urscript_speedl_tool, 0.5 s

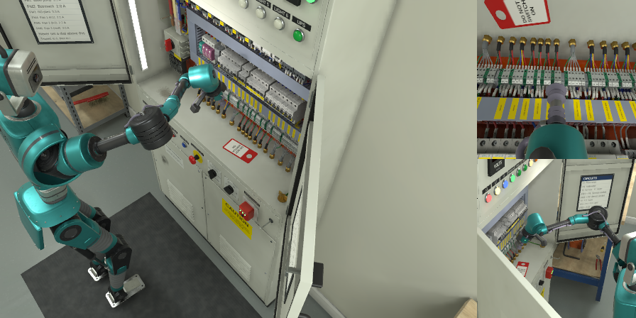R -35 960 1048, 31 91 29, -83 11 54, 40. Camera 2087, 2 77 64, 100 -2 0

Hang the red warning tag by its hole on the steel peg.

speedl(in_tool([0.107, -0.098, 0.139, -0.07, 0.27, -0.66]), a=5)
rq_move(0)
